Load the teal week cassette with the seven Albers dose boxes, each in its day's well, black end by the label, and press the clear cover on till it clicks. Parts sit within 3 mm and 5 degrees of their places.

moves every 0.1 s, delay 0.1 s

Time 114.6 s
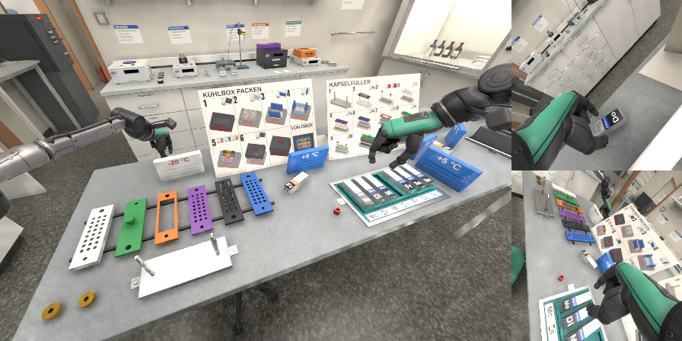C541 R577576348500600501409499541017t515524624i515570626m506543574r490540566l479539559e618548261 L411608397500600500508500400025t515481625i515425625m507456574r490460566l479461559e397547291 E503536

L500502500
hold
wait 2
Lt500492500i500506500
Li500511500
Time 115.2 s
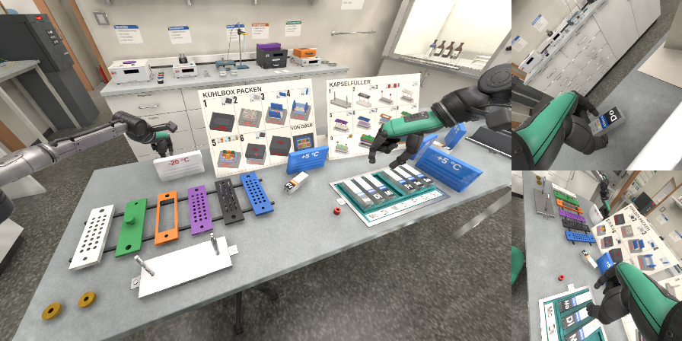C541 R577576348500600501409499541017t515524624i515570626m506543574r490540566l479539559e618548262 L411609397500600500508500400025t515481625i515425625m507456574r490460566l479461559e397547291 E503536

Lt500492500i500512500
Lt500494500i500506500
Lt500497499i500502499
Lt501492498i501507498m500500498r500500499l500500499
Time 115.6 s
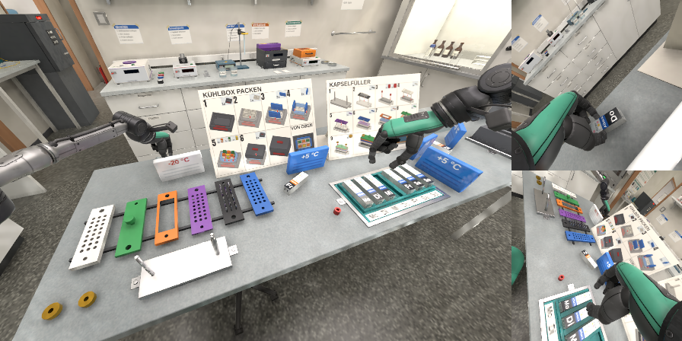C541 R577576348500600501409499541017t515524624i515570626m506543574r490540566l479539559e618548262 L411609397500600500508500400013t515473625i515435626m507456574r490460566l479461559e397547291 E503536

Lt501487496i502512496m500500497r500500497l500500497
Lt501485496i502514496m500500497l501500497
R503496500 L501496499500501500500i502515496m500500497r500500497
R508490499 L502488498500502500500m500500497r500500497l501499498
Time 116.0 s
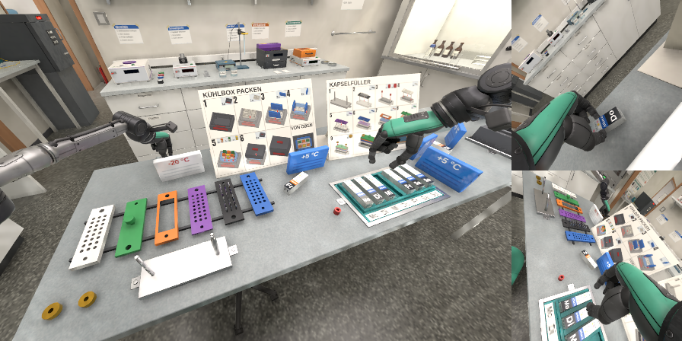C541 R577576348500600501409499541017t515524624i515570626m506543574r490540566l479539559e618548261 L411609397500600500508500400011t515471624i515435625m507456572r490460564l479461557e397547291 E503536

R515484499 L503479496500504500500m500500497l500500498
R523480499 L504471495500505500500m500500497r500500497l500500498
R532481499 L505465493500506500500t502485496m500500497l500500498
R540485499 L507461492500508500500m500500497r500499497l500499498e492484495
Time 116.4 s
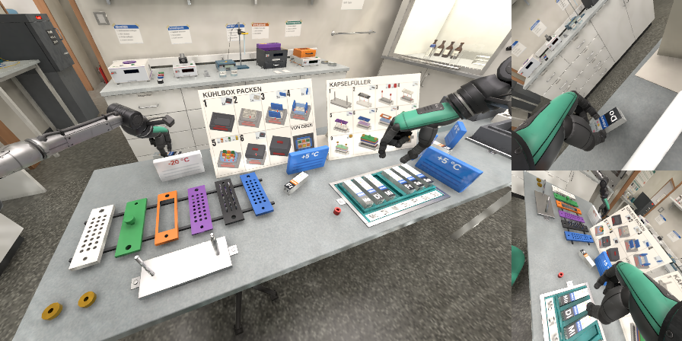C541 R585569348500600501409499541017t515524624i515570626m506543574r490540566l479539559e618546262 L412600395500600500503500400011t515472624i515436625m507456568r490460560l479461554e394544288 E503536

R544495498 L509457490500510500500
R545503498 L513454487500514500500m500500497r500499498l500499498
R540512499 L516457483500518500500
R532516499 L520464478500523500500
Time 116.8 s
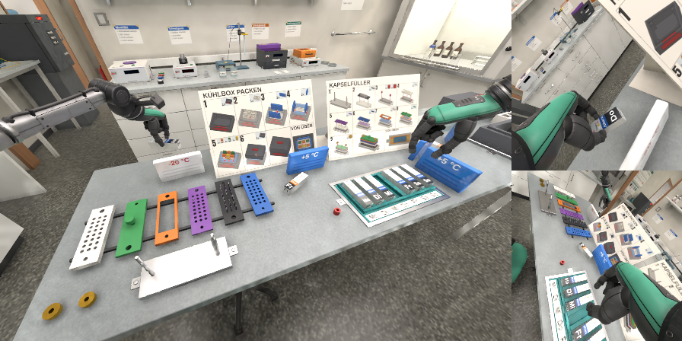C541 R603569348499600500409499541017t515524624i515570626m506543574r490540566l479539559e618545262 L417582391500600501486501401011t515472624i515436625m507456564r490459557l478459552e390538285 E503536

R524518499 L522477475500526500500m500499499r499499499l500499499
R517516500 L522489474499527500500
R509511500 L523498474499526499500
R504505500 L523502475499526499500t501485496r500498499e496501496
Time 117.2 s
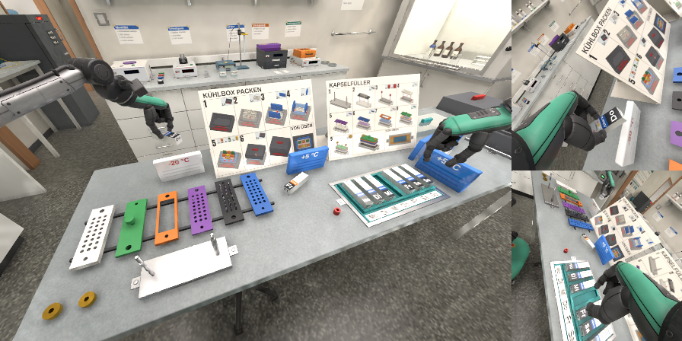C541 R612576348499600500409499541017t515524624i515570626m506543574r490540566l479539559e618546263 L426574381499600501451500413011t515472624i515436625m507455563r490458556l478458551e387538281 E503536

L522504476499525500500
L519504479500522500500
L515505483500517499500
L511505487499513499500
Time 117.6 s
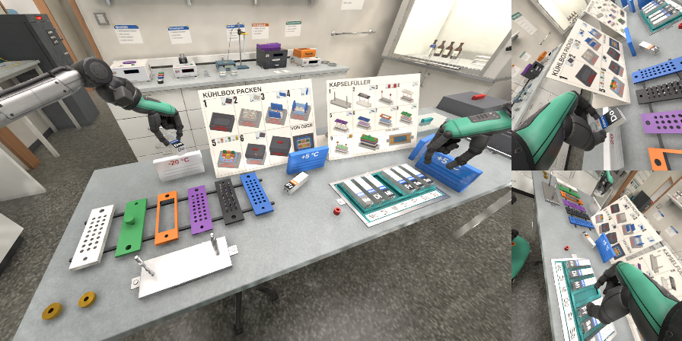C541 R613576348500600500409500541017t515524624i515570626m506543574r490540566l479539559e618546262 L435575372499600501425500434011t515472624i515436625m507455563r490457556l478458551e386539280 E503536

L507504492499509499500
hold
L501500499
hold
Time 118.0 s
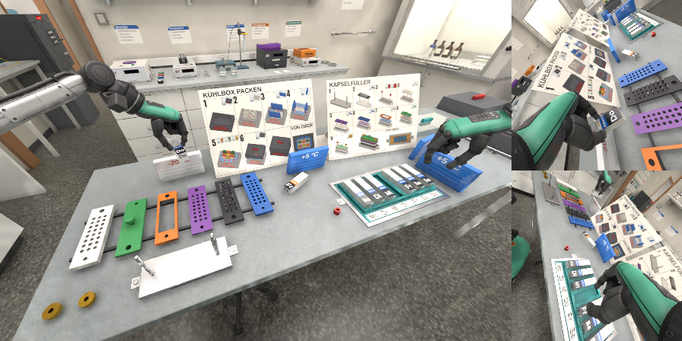C541 R613576348500600500409500541017t515524624i515570626m506543574r490540566l479539559e618546262 L437576369500600501419501442011t515472624i515436625m507455563r490457556l478458551e386539280 E503536

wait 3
B500497502
B500492504
B500488506
B500484507
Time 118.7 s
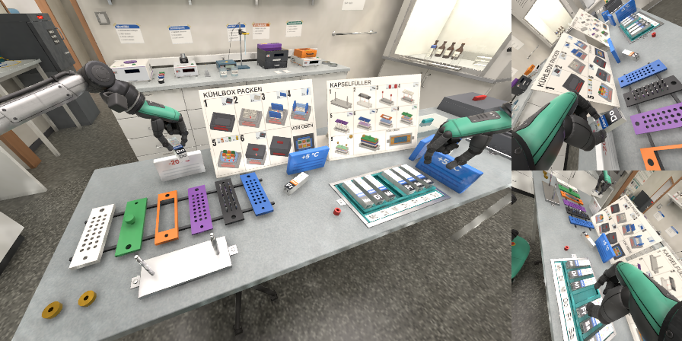C541 R613576348500600500409500541017t515524624i515570626m506543574r490540566l479539559e619546262 L437577369501600500419501442011t515472624i515436625m507455563r490457556l478458551e387539280 E503536

B501480510
B501477512
B501473514
B500469515
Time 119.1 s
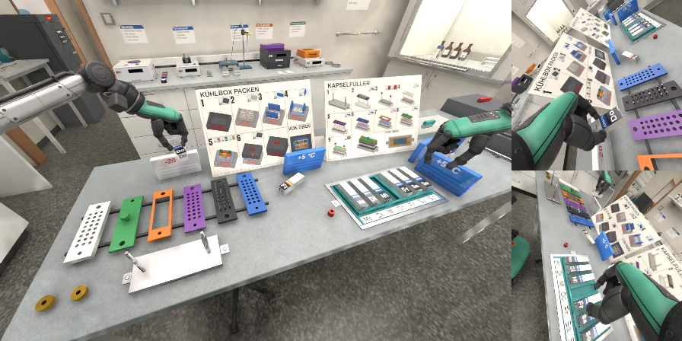C541 R613576348500600500409500541017t515524624i515570626m506543574r490540566l479539559e618546262 L437576369500600500419501442011t515472624i515436625m507455563r490457556l478458551e386539280 E503536

B501465518
B501462519
B501458521
B501455522
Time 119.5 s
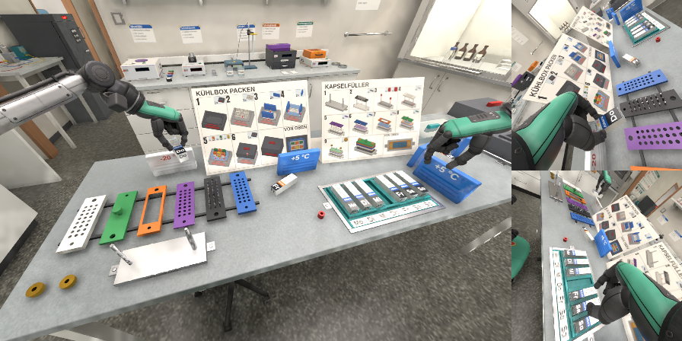C541 R613576348500600500409500541017t515524624i515570626m506543574r490540566l479539559e620546263 L437576369500600500419501442011t515472624i515436625m507455563r490457556l478458551e388539279 E503536

B502453524
B502450526
B502447527
B502444528
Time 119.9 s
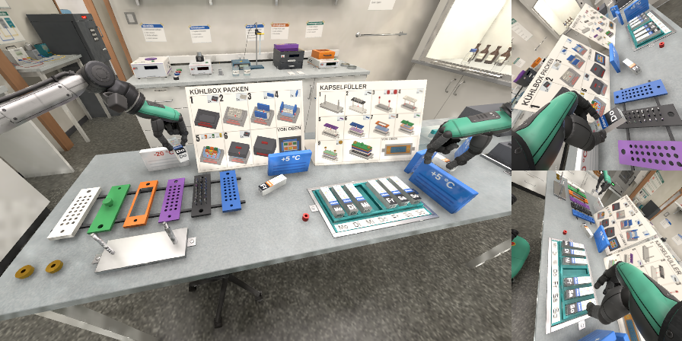C541 R613576348500600500409500541017t515524624i515570626m506543574r490540566l479539559e621546264 L437576369501600500419501442011t515472624i515436625m507455563r490457556l478458551e388539279 E503536

B502442529
B502440530
B503439531
B503437532
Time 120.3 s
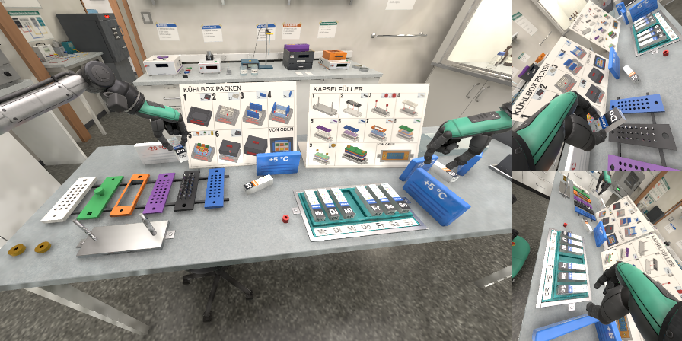C541 R613576348500600500409500541017t515524624i515570626m506543574r490540566l479539559e621546264 L437576369500600500419501442011t515472624i515436625m507455563r490457556l478458551e388539279 E503536

B503435533
B503434533
B503434533
B502433534
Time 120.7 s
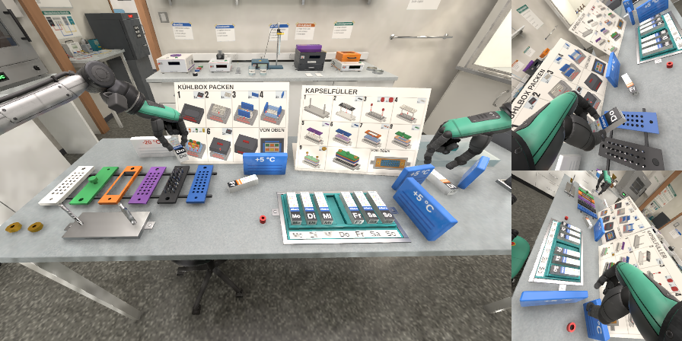C541 R613576348500600500409500541017t515524624i515570626m506543574r490540566l479539559e621546264 L437576369500600500419501442011t515472624i515436625m507455563r490457556l478458551e389539279 E503536

B502433534
B503432534
B503433534
B503433534
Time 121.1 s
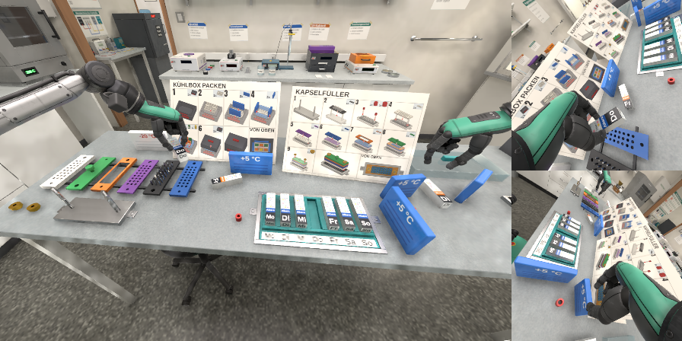C541 R613576348500600500409500541017t515524624i515570626m506543574r490540566l479539559e621546264 L437576369500600501419501442011t515472624i515436625m507455563r490457556l478458551e389539279 E503536

B503434533
R499499500 B503434533
B503436533
B502437532
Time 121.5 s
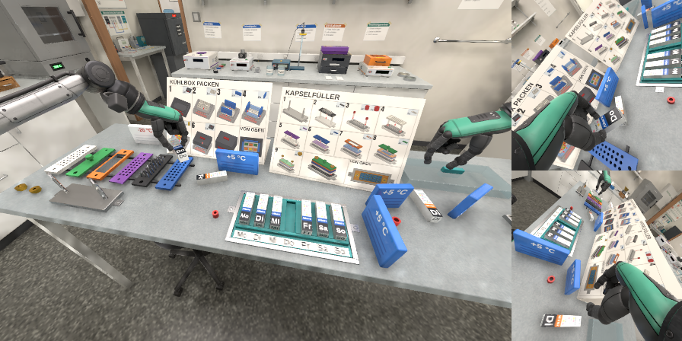C541 R613576348500600500409500541017t515524624i515570626m506543574r490540566l479539559e621546264 L437576369500600500419501442011t515472624i515436625m507455563r490457556l478458551e388539279 E503536

B502439531
B502440530
B503443529
B502445527
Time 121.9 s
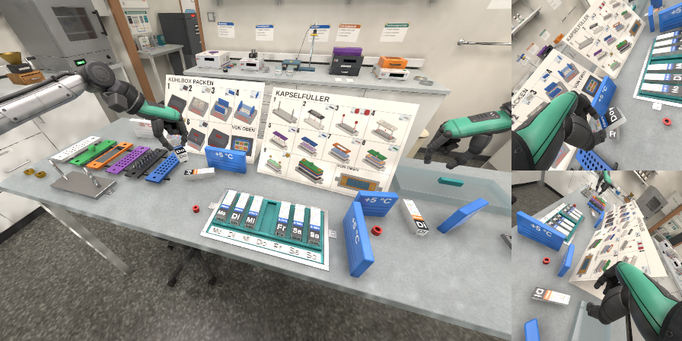C541 R613576348500600500409500541017t515524624i515570626m506543574r490540566l479539559e620546264 L437576369500600501419501442011t515472624i515436625m507455563r490457556l478458551e388539279 E503536

B502447526
B502450525
B502453524
B501456522
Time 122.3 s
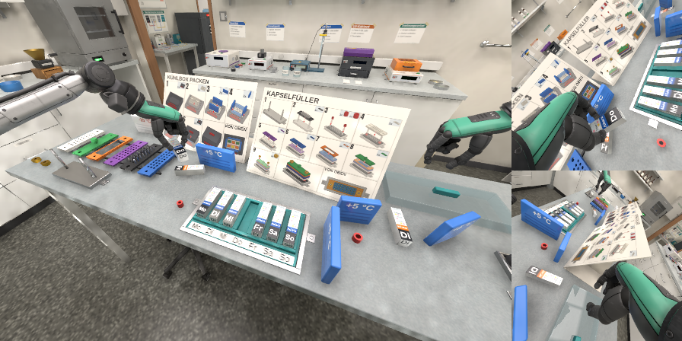C541 R613576348500600500409500541017t515524624i515570626m506543574r490540566l479539559e618546263 L437576369500600500419501442011t515472624i515436625m507455563r490457556l478458551e385539280 E503536

B501459521
B501463519
B501466517
B501469515
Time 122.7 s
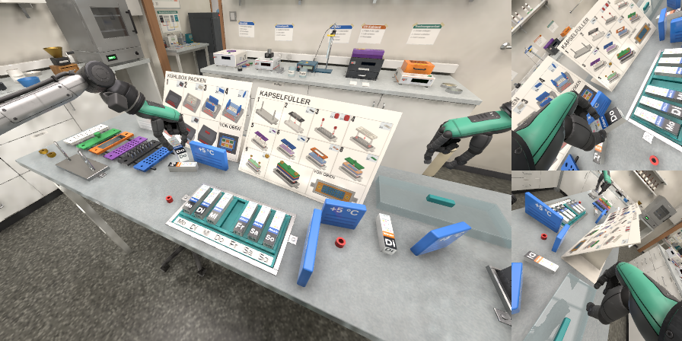C541 R613576348500600500409500541017t515524624i515570626m506543574r490540566l479539559e618546263 L437576369500600500419500442011t515472624i515436625m507455563r490457556l478458551e385539280 E503536

B501473514
B500477512
B500481509
B500485507
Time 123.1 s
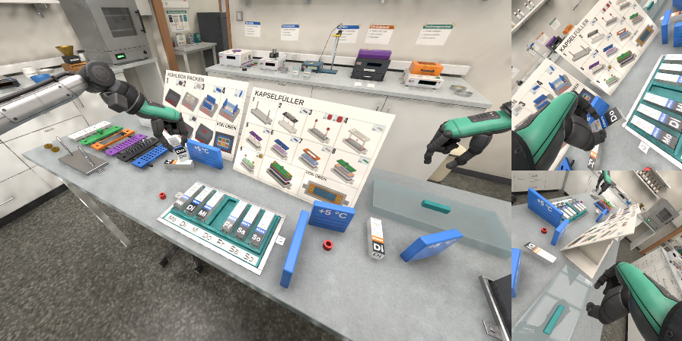C541 R613576348500600500409500541017t515524624i515570626m506543574r490540566l479539559e618546263 L437576369500600500419500442011t515472624i515436625m507455563r490457556l478458551e386539280 E503536

B500490506
B500493504
hold
hold
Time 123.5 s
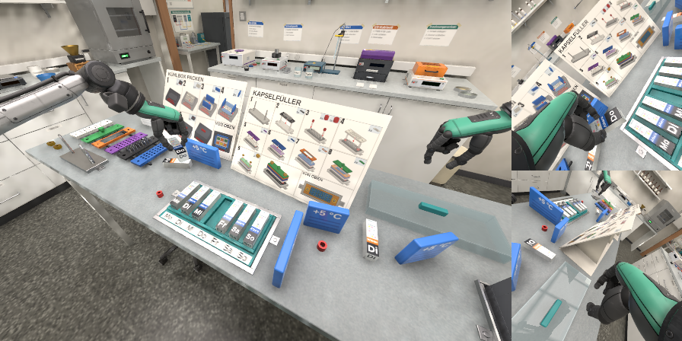C541 R613576348500600500409500541017t515524624i515570626m506543574r490540566l479539559e618546262 L437576369500600500419501442011t515472624i515436625m507455563r490457556l478458551e386539280 E503536

hold
hold
hold
hold
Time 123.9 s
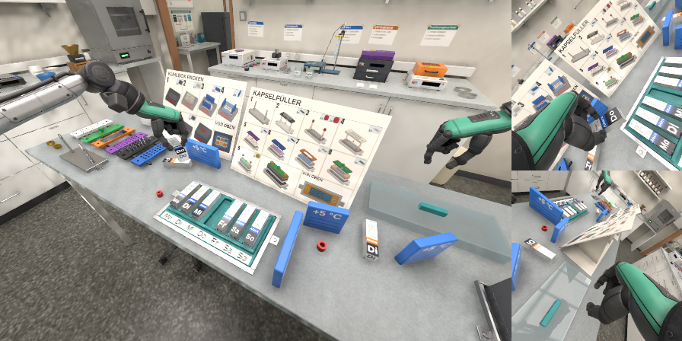C541 R613576348500600500409500541017t515524624i515570626m506543574r490540566l479539559e618546262 L437576369500600500419501442011t515472624i515436625m507455563r490457556l478458551e386539280 E503536

L505502495500505500500
L510504489500510500500
L516507483500516500500
L519508479500520500500
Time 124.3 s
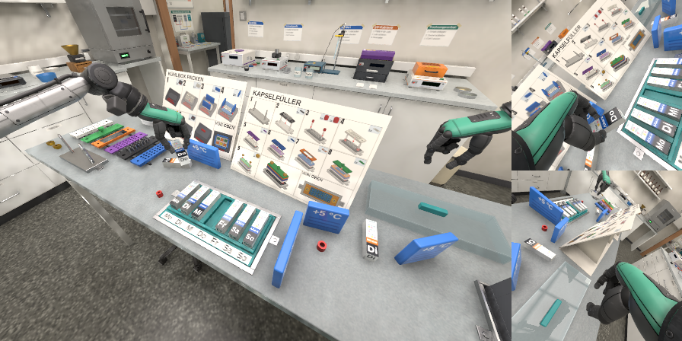C541 R613576348500600500409500541017t515524624i515570626m506543574r490540566l479539559e618546262 L440578366500600500414500450011t515472624i515436625m507455563r490457556l478458551e386540280 E503536

L522509477500522500500
L522510476500522500500
L522510476500523500500
L523510476499523500500
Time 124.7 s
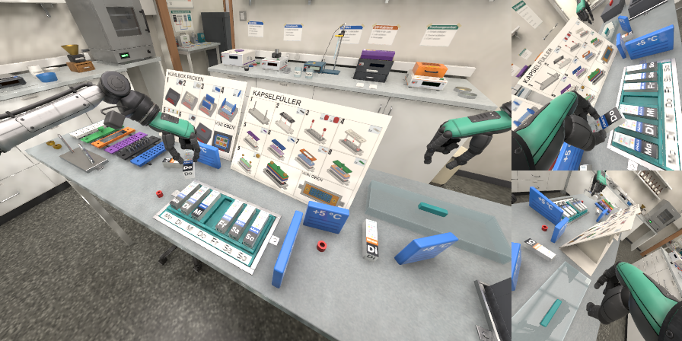C541 R613576348500600500409500541017t515524624i515570626m506543574r490540566l479539559e618546262 L450582355500600501401500484011t515472624i515436625m507455563r490457556l478458551e387543281 E503536

L523510476499523500500e507503507
L523511474500524500500e507503507
L525514473500526500500e510505510
L526518472499526500500
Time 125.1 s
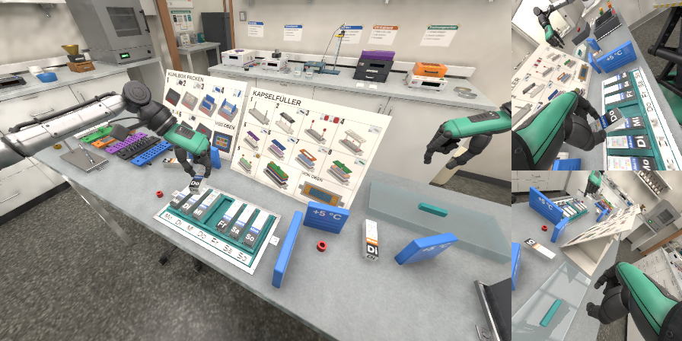C541 R613576348500600500409500541017t515524624i515570626m506543574r490540566l479539559e618546262 L460588345500600501402500519011t515472624i515436625m507455563r490457556l478458551e390545285 E503536

L524522475499523500500
L519525480500519499500
L511524488500511499500
L504519495499505500500
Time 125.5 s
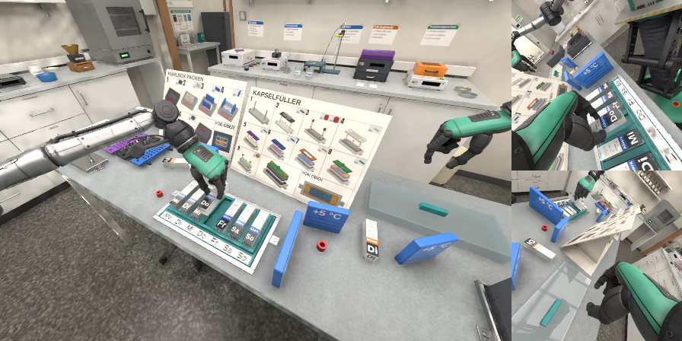C541 R613576348500600500409500541017t515524624i515570626m506543574r490540566l479539559e618546262 L469597336500600500411500545011t515472624i515436625m507455563r490457556l478458551e394549288 E503536

L500511499
L500504500500500500500
hold
hold
hold
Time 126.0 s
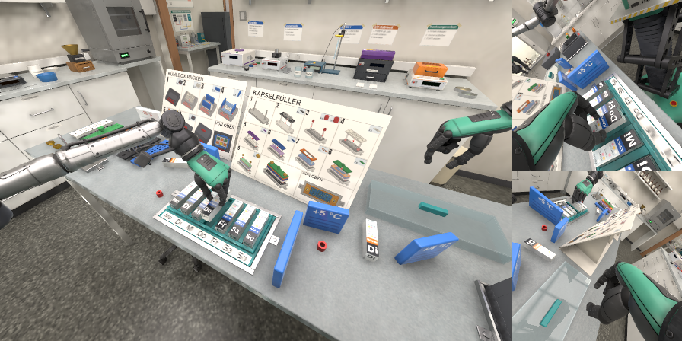C541 R613576348500600500409500541017t515524624i515570626m506543574r490540566l479539559e618546262 L469600336500600500411500546011t515472624i515436625m507455563r490457556l478458551e395551288 E503536

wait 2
L500506499504500498500
L500512498507500497500
L499513498
L499510499502500499500
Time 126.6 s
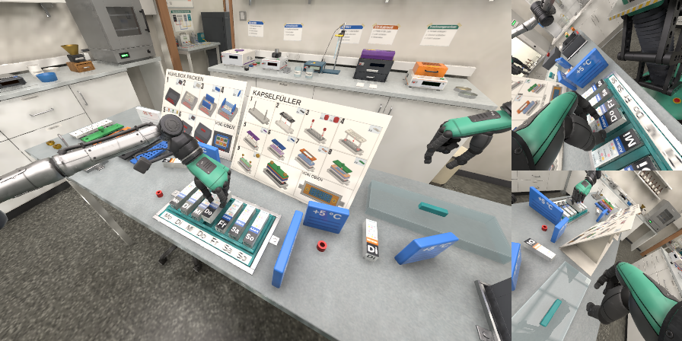C541 R613576348500600500409500541017t515524624i515570626m506543574r490540566l479539559e618546262 L469603336502600506411500546011t515472624i515436625m507455563r490457556l478458551e393552286 E503536

L499506499
L499503498
L499504498498500501500
L500505500496500502500
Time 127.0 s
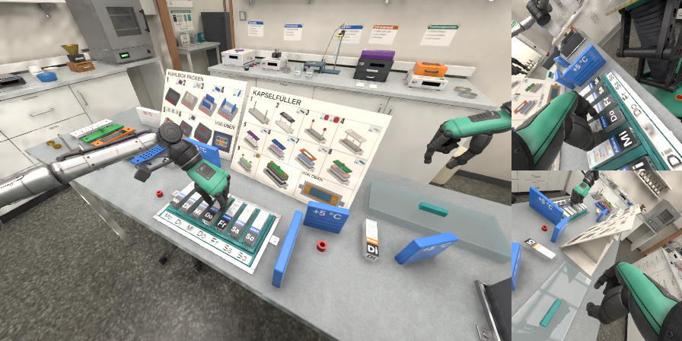C541 R613576348500600500409500541017t515524624i515570626m506543574r490540566l479539559e618546262 L468606335503600506411500546011t515472624i515436625m507455563r490457556l478458551e393553285 E503536

L501506502496500502500
L502505502496500502500
L501503501e504498504
hold
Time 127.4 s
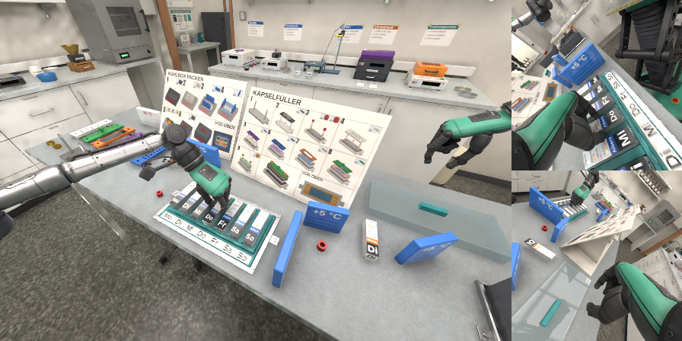C541 R613576348500600500409500541017t515524624i515570626m506543574r490540566l479539559e618546262 L469608336500600501411500546011t514472624i515436625m507455563r490457556l478458551e395554287 E503536

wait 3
Lt501493498i501507498
Lt499500500i500501500
Lt500501500i500499500
Lt500501500i500498500
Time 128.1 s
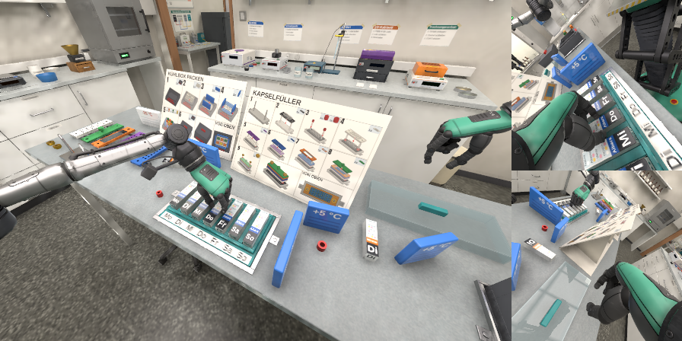C541 R613576348500600500409500541017t515524624i515570626m506543574r490540566l479539559e618546262 L469608336500600500411500546012t514472624i515435626m507455563r490457556l478458551e395553288 E503536

Lt500502500i500498500
Lt500503500i500497500
Lt500504500i500496500
Lt500505500i500495500
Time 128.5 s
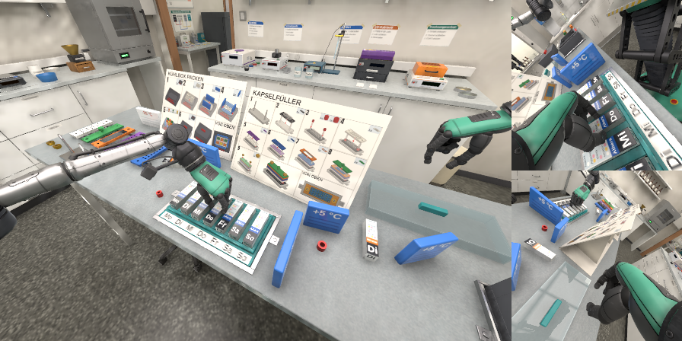C541 R613576348500600500409500541017t515524624i515570626m506543574r490540566l479539559e618546262 L469608336500600500411500546014t514474624i515434625m507455563r490457556l478458551e395553288 E503536

hold
Lt500505500i500494500
L499500500
L499499500t500506501i499493501
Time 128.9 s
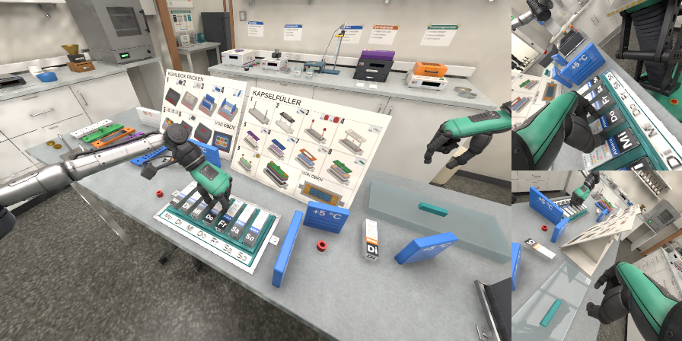C541 R613576348500600500409500541017t515524624i515570626m506543574r490540566l479539559e618546262 L469608336500600500411500546016t515475624i515433625m507455563r490457556l478458551e395553288 E503536

L500497500t500506501
L500496500
L500493500
L500491500
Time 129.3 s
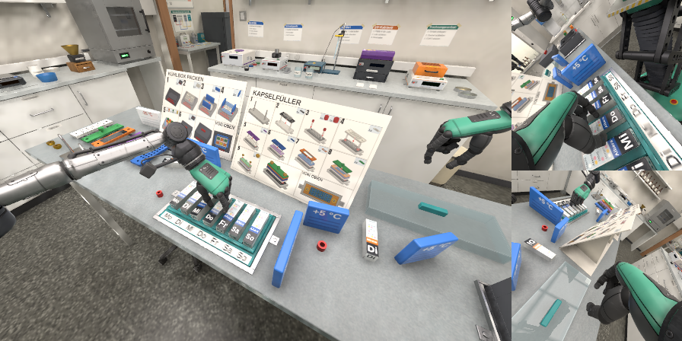C541 R613576348500600500409500541017t515524624i515570626m506543574r490540566l479539559e618546262 L469607336500600500411500546021t515478624i515429625m507455563r490457556l478458551e395552288 E503536

L500487500
L500482499t500499500i500502500
L500483499t500496500i500503500m500501504r500502504l500501503
Li500503500m500501506r500501503
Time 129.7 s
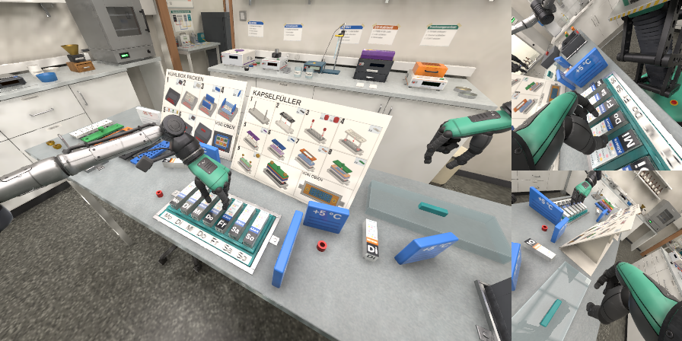C541 R613576348500600500409500541017t515524624i515570626m506543574r490540566l479539559e618546262 L469601336500600500411500546023t515480625i514428626m507455563r490457556l478458551e395551288 E503536

L500498500m499500506r500502507l501502506
Lm499500506r500501504l501501504
Lt500499500i500501500m500501505r500500504l500500503
R501503497t500495501i500505500 L498496500500497500500m500501504r500500502l500500502
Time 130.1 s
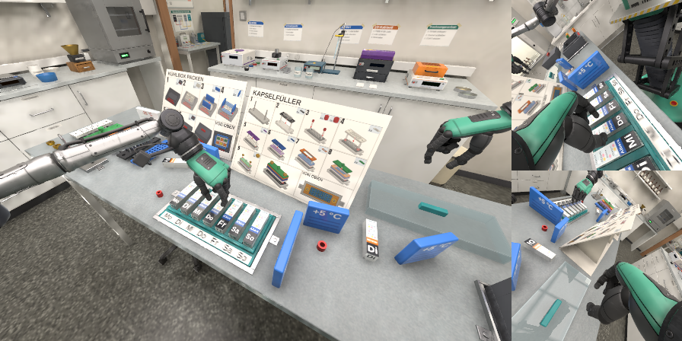C541 R613576348500600500409500541017t515524624i515570626m506543574r490540566l479539559e618546262 L469600336500600500411500546019t515477625i515429626m506456571r490459562l478460557e395550288 E503536

R502510492500501500500t500489500i500511499 L495488500500493500500m500500502r500500502
R503517486500502500500t500484500i500515499 L491479500500488500500m500499502
R505523481500503500500t500483500i500516500 L487472500500484500500r500501501l501500501
R506526478500503500500 L485467500500482500500m500500501r500501501e482483484
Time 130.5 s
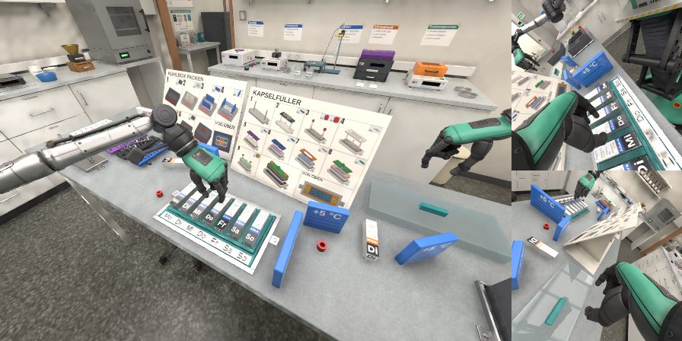C541 R614580345500600500410500543033t515514624i515580625m506543574r490540566l479539559e620547258 L467595336500600500407500537018t515476625i515430626m506457573r490459564l478460558e392549285 E503536

R505527478500503500500 L485466500500481500500r500501501
R504523482500503500500 L485467500500481500500
R504519486500502500500 L485467501500481500500
R503512491500501500500 L485467501499481500500l500501501
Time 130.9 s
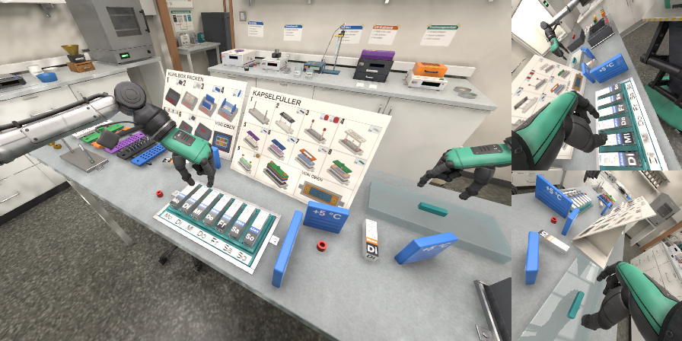C541 R616592336500600500412500547050t515502624i515590626m506543574r490540566l479539559e624546245 L460580336500600501400500507018t515476625i515430626m506457574r490460566l479460559e383541277 E503536

L485467501499480500500
L485467501500481500500
L485467501500481500500
L485467500500481500500
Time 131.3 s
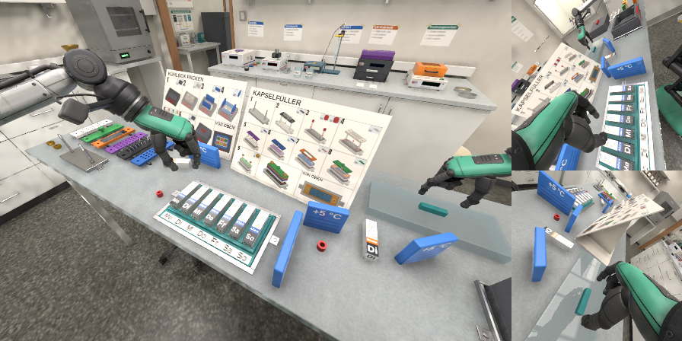C541 R617594334500600500412500547050t515502624i515590626m506543574r490540566l479539559e625546244 L453566336500600500402500479018t515476625i515430626m506457574r490460566l479461560e379537270 E503536

L485467501500481500500
L486467500500481500500
L486468500500482500500
L487472501500484500500
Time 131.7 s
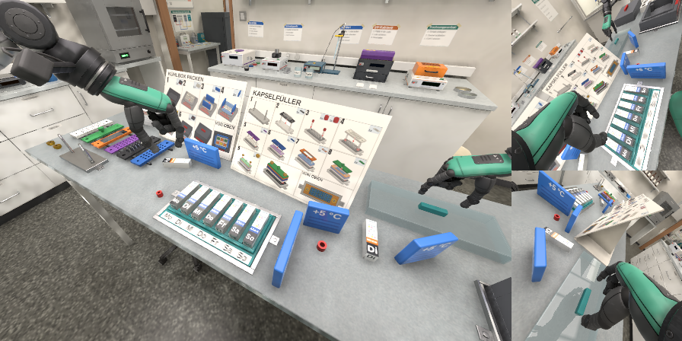C541 R617594334500600500412500547050t515502624i515590626m506543574r490540566l479539559e625546244 L448554337500600500410501456018t515476625i515430626m506457574r490460566l479461560e377535267 E503536

L490478501499487500500
L494486500499492501500
L498494500500496501500
L500498500e499495499
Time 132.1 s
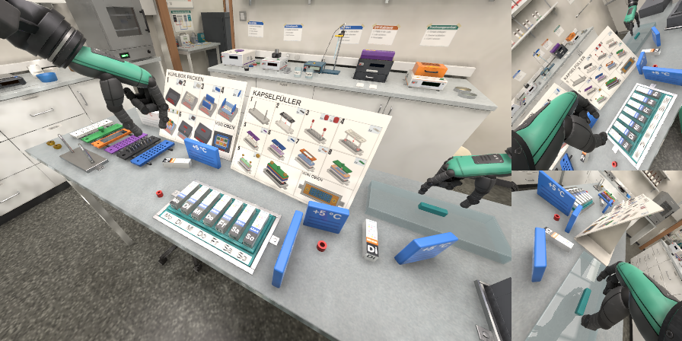C541 R617594334500600500412500547050t515502624i515590626m506543574r490540566l479539559e625546244 L444544337500600500421500439018t515476625i515430626m506457574r490460566l479461560e377532265 E503536

hold
hold
hold
R501507499
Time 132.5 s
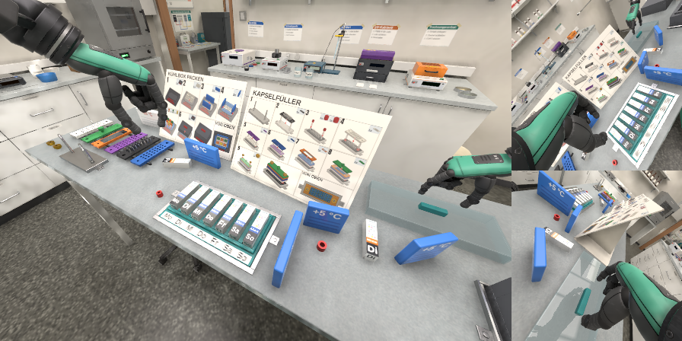C541 R617594334500600500412500547050t515502624i515590626m506543574r490540566l479539559e625546244 L444544337500600500421500438018t515476625i515430626m506457574r490460566l479461560e376531265 E503536

R502513498500499500500
R502515498
R501513499500499500500 L500500500
R500512499
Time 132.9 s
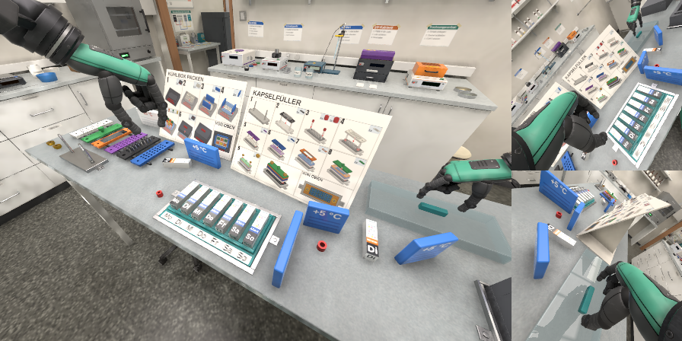C541 R617598334500600500412500547050t515502624i515590626m506543574r490540566l479539559e624547244 L444544337500600500421500438018t515476625i515430626m506457574r490460566l479461560e376531265 E503536

R500512499
R500512499
R500511500
hold
